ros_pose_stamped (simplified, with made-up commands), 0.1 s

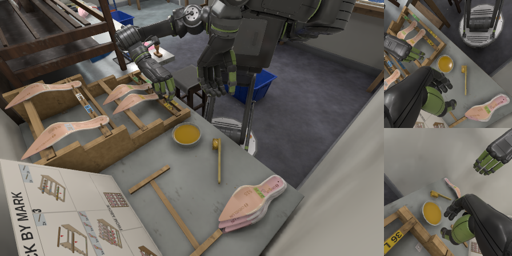R 422 -241 953, 21 12 -97, 34 92 19, 24, tips 12 28 124, 21 67 125, 4 67 126, -10 40 66, -22 39 60. L 510 -26 1083, 48 37 -80, 52 61 59, 24, tips 15 -27 124, 22 -67 126, 4 -66 126, -12 -67 122, -28 -70 110. Base. Camera 924 -16 1387, -65 -16 -75, -23 97 -1
right_pose: {position: {x: 0.4219, y: -0.2412, z: 0.9535}, orientation: {x: 0.179, y: 0.976, z: 0.079, w: 0.095}}
right_gripper: {position: 0.0242}
right_thumb: {thumb_x: 0.0123, thumb_y: 0.0280, thumb_z: 0.1240}
right_index: {index_x: 0.0205, index_y: 0.0672, index_z: 0.1252}
right_middle: {middle_x: 0.0037, middle_y: 0.0672, middle_z: 0.1259}
right_ring: {ring_x: -0.0104, ring_y: 0.0399, ring_z: 0.0662}
right_little: {little_x: -0.0216, little_y: 0.0390, little_z: 0.0600}
left_pose: {position: {x: 0.5099, y: -0.0264, z: 1.0828}, orientation: {x: 0.344, y: 0.883, z: 0.272, w: 0.165}}
left_gripper: {position: 0.0244}
left_thumb: {thumb_x: 0.0148, thumb_y: -0.0271, thumb_z: 0.1243}
left_index: {index_x: 0.0215, index_y: -0.0666, index_z: 0.1258}
left_middle: {middle_x: 0.0039, middle_y: -0.0663, middle_z: 0.1257}
left_ring: {ring_x: -0.0123, ring_y: -0.0672, ring_z: 0.1218}
left_little: {little_x: -0.0280, little_y: -0.0696, little_z: 0.1096}
base: {forward: 0.0000, left: 0.0000, turn_left: 0.000}

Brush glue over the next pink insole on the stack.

right_pose: {position: {x: 0.4219, y: -0.2408, z: 0.9534}, orientation: {x: 0.178, y: 0.976, z: 0.079, w: 0.094}}
right_gripper: {position: 0.0245}
right_thumb: {thumb_x: 0.0122, thumb_y: 0.0280, thumb_z: 0.1240}
right_index: {index_x: 0.0205, index_y: 0.0673, index_z: 0.1251}
right_middle: {middle_x: 0.0037, middle_y: 0.0672, middle_z: 0.1258}
right_ring: {ring_x: -0.0105, ring_y: 0.0400, ring_z: 0.0661}
right_little: {little_x: -0.0210, little_y: 0.0390, little_z: 0.0604}
left_pose: {position: {x: 0.5157, y: -0.0210, z: 1.0606}, orientation: {x: 0.290, y: 0.919, z: 0.229, w: 0.135}}
left_gripper: {position: 0.0243}
left_index: {index_x: 0.0215, index_y: -0.0667, index_z: 0.1258}
left_middle: {middle_x: 0.0039, middle_y: -0.0664, middle_z: 0.1257}
left_ring: {ring_x: -0.0122, ring_y: -0.0674, ring_z: 0.1218}
left_little: {little_x: -0.0280, little_y: -0.0697, little_z: 0.1096}
